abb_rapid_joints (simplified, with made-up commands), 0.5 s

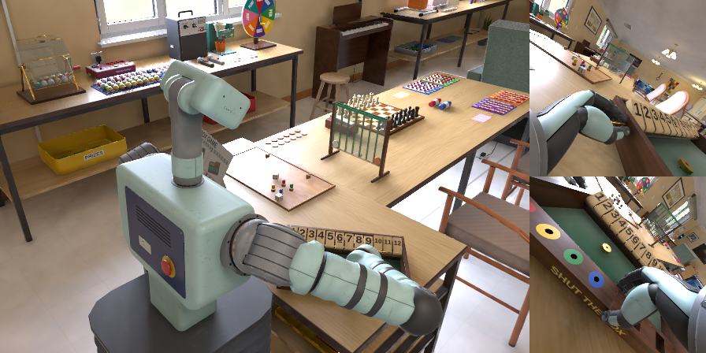R joints 48 57 -72 106 51 -45 49, 448 -159 32, 0 0 -100, 79 61 0, 34, tips 13 16 104, 20 63 105, 5 63 105. L joints 21 46 -70 103 100 60 -2, 431 126 45, 60 -77 -21, -79 -61 0, 6, tips 13 -30 104, 20 -48 104, 5 -50 105. Torso joints 303. Base. Camera -421 -702 973, 59 63 -50, 73 -68 1
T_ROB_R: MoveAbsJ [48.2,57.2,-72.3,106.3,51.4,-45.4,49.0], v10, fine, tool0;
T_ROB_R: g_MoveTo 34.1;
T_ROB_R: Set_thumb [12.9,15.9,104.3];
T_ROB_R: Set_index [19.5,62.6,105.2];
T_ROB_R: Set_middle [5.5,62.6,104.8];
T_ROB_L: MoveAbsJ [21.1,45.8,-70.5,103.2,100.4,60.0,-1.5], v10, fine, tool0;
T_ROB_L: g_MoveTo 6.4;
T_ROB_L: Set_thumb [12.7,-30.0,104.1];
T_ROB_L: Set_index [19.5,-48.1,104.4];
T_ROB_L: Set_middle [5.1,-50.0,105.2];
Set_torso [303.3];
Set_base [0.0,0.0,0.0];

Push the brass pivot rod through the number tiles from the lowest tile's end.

T_ROB_R: MoveAbsJ [48.2,57.2,-72.3,106.2,51.5,-45.2,48.9], v10, fine, tool0;
T_ROB_R: g_MoveTo 19.3;
T_ROB_R: Set_thumb [15.6,43.7,95.3];
T_ROB_R: Set_index [18.5,48.9,102.1];
T_ROB_R: Set_middle [4.8,50.1,100.7];
T_ROB_L: MoveAbsJ [21.1,45.8,-70.5,103.0,100.3,59.9,-1.4], v10, fine, tool0;
T_ROB_L: g_MoveTo 10.7;
T_ROB_L: Set_thumb [12.2,-27.9,104.8];
T_ROB_L: Set_index [20.7,-53.5,106.3];
T_ROB_L: Set_middle [5.1,-50.7,105.6];
